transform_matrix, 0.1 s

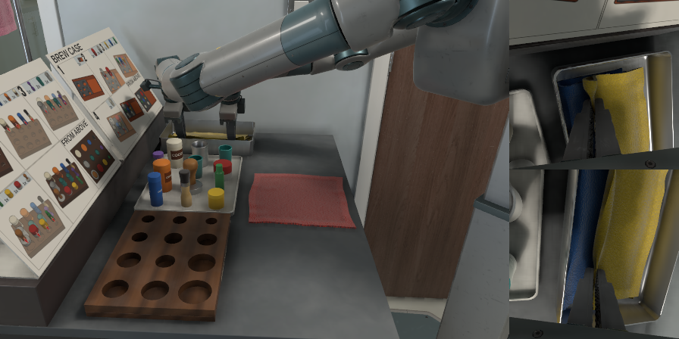R 681 151 37, 26 -23 -94, 69 -64 35, 5. L 790 268 37, 25 -24 -94, 69 -64 34, 4. Base. Camera -319 894 571, 68 -57 -46, -64 -77 1
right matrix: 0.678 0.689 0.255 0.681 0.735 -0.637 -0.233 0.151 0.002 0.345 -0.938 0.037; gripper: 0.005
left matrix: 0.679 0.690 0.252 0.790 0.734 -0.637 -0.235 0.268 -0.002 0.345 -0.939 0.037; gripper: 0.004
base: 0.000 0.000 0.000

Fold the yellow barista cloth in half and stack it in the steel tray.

right matrix: 0.678 0.693 0.245 0.684 0.735 -0.638 -0.230 0.147 -0.003 0.336 -0.942 0.032; gripper: 0.003
left matrix: 0.679 0.691 0.249 0.793 0.734 -0.639 -0.229 0.265 0.001 0.338 -0.941 0.034; gripper: 0.002
